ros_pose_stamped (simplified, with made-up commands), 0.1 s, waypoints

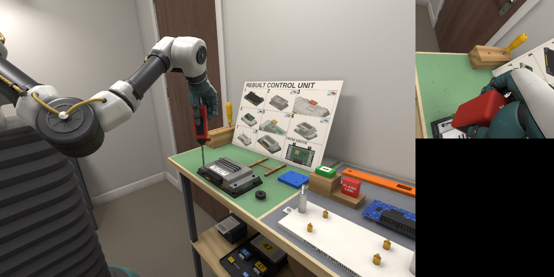R 494 -370 203, -1 -1 -100, 80 60 -1, 35, tips 18 19 124, 23 69 125, 3 70 125, -13 61 121, -28 65 109. Base. Camera 69 -874 356, 63 71 -32, 72 -68 -9
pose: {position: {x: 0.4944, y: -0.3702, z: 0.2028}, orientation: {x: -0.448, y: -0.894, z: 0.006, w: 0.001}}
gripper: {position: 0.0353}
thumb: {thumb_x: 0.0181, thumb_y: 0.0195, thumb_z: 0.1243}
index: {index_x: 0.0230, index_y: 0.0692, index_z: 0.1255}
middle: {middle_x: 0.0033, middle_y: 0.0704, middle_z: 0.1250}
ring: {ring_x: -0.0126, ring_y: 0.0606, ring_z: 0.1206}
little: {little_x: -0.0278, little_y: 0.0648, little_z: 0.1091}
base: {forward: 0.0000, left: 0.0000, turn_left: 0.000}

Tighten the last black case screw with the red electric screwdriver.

pose: {position: {x: 0.4949, y: -0.3693, z: 0.2017}, orientation: {x: -0.327, y: -0.945, z: 0.005, w: 0.000}}
gripper: {position: 0.0180}
thumb: {thumb_x: 0.0269, thumb_y: 0.0736, thumb_z: 0.0972}
index: {index_x: 0.0202, index_y: 0.0370, index_z: 0.1115}
middle: {middle_x: 0.0049, middle_y: 0.0504, middle_z: 0.1168}
ring: {ring_x: -0.0119, ring_y: 0.0607, ring_z: 0.1206}
little: {little_x: -0.0277, little_y: 0.0652, little_z: 0.1091}
base: {forward: 0.0002, left: 0.0002, turn_left: 0.000}
